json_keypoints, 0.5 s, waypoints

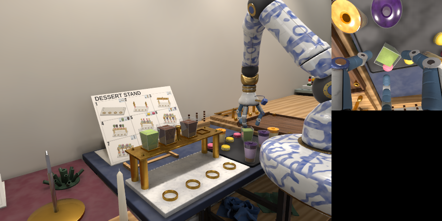R 433 -163 94, 0 0 -100, 68 74 0, 67, tips 0 -42 147, 36 21 146, -36 20 146. Base. Camera -152 753 399, 78 -58 -22, -61 -79 -4
{"arm": {"points": [433.5, -163.2, 213.7, 403.5, -195.3, 93.9, 462.6, -131.1, 93.6], "thumb": [0.0, -41.7, 146.5], "index": [36.2, 20.8, 146.3], "middle": [-36.1, 20.3, 146.3]}, "base": [0.0, 0.0, 0.000]}

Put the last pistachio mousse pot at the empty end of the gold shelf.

{"arm": {"points": [432.2, -164.8, 188.1, 402.6, -196.2, 67.9, 462.4, -132.2, 68.4], "thumb": [0.0, -41.5, 146.6], "index": [36.6, 20.4, 146.3], "middle": [-36.7, 20.4, 146.3]}, "base": [0.2, -0.1, 0.000]}
